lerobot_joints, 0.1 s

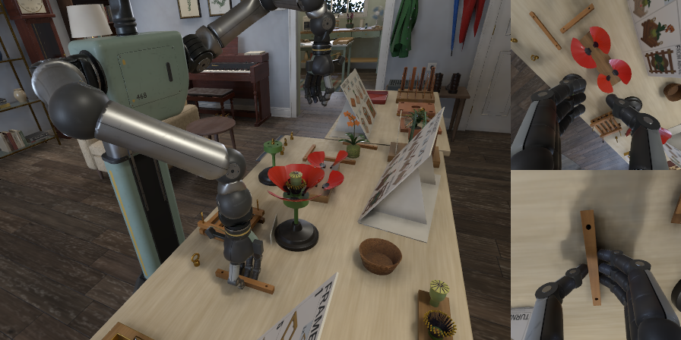R joints 92 21 -124 76 -58 9 44, 595 -175 18, 0 0 -100, -22 98 0, 14, tips 0 -20 145, 23 11 146, 0 12 146, -23 11 147. L joints 138 48 -134 98 -81 29 -77, 525 364 324, 0 0 -100, 88 -47 -1, 30, tips 0 25 145, 23 -23 147, 0 -23 147, -23 -23 147. Torso joints 744. Base. Camera 970 -552 607, -56 68 -48, 79 60 -7
{"right_j1.pos": 91.8, "right_j2.pos": 21.4, "right_j3.pos": -123.9, "right_j4.pos": 75.7, "right_j5.pos": -57.6, "right_j6.pos": 9.4, "right_j7.pos": 43.7, "right_grip.pos": 11, "right_thumb_x.pos": 0.0, "right_thumb_y.pos": -19.9, "right_thumb_z.pos": 144.8, "right_index_x.pos": 23.0, "right_index_y.pos": 11.3, "right_index_z.pos": 146.2, "right_middle_x.pos": 0.0, "right_middle_y.pos": 11.7, "right_middle_z.pos": 146.4, "right_ring_x.pos": -23.0, "right_ring_y.pos": 10.7, "right_ring_z.pos": 146.9, "left_j1.pos": 137.7, "left_j2.pos": 47.6, "left_j3.pos": -133.6, "left_j4.pos": 98.0, "left_j5.pos": -81.3, "left_j6.pos": 28.8, "left_j7.pos": -77.2, "left_grip.pos": 24, "left_thumb_x.pos": 0.0, "left_thumb_y.pos": 24.6, "left_thumb_z.pos": 144.9, "left_index_x.pos": 23.0, "left_index_y.pos": -23.0, "left_index_z.pos": 146.9, "left_middle_x.pos": 0.0, "left_middle_y.pos": -22.9, "left_middle_z.pos": 146.7, "left_ring_x.pos": -23.0, "left_ring_y.pos": -23.2, "left_ring_z.pos": 146.9, "t1.pos": 744.1, "forward.pos": 0.0, "left.pos": 0.0, "turn_left.pos": 0.0}

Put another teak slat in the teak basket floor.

{"right_j1.pos": 91.9, "right_j2.pos": 21.4, "right_j3.pos": -123.8, "right_j4.pos": 75.9, "right_j5.pos": -57.7, "right_j6.pos": 9.4, "right_j7.pos": 43.8, "right_grip.pos": 0, "right_thumb_x.pos": 0.0, "right_thumb_y.pos": -5.9, "right_thumb_z.pos": 139.8, "right_index_x.pos": 23.0, "right_index_y.pos": 2.3, "right_index_z.pos": 144.3, "right_middle_x.pos": 0.0, "right_middle_y.pos": 3.7, "right_middle_z.pos": 144.4, "right_ring_x.pos": -23.0, "right_ring_y.pos": 6.7, "right_ring_z.pos": 144.9, "left_j1.pos": 137.7, "left_j2.pos": 47.6, "left_j3.pos": -133.6, "left_j4.pos": 98.0, "left_j5.pos": -81.3, "left_j6.pos": 28.8, "left_j7.pos": -77.2, "left_grip.pos": 24, "left_thumb_x.pos": 0.0, "left_thumb_y.pos": 25.3, "left_thumb_z.pos": 144.7, "left_index_x.pos": 23.0, "left_index_y.pos": -22.4, "left_index_z.pos": 146.8, "left_middle_x.pos": 0.0, "left_middle_y.pos": -22.3, "left_middle_z.pos": 146.7, "left_ring_x.pos": -23.0, "left_ring_y.pos": -22.6, "left_ring_z.pos": 146.8, "t1.pos": 744.1, "forward.pos": -0.1, "left.pos": 0.0, "turn_left.pos": 0.0}
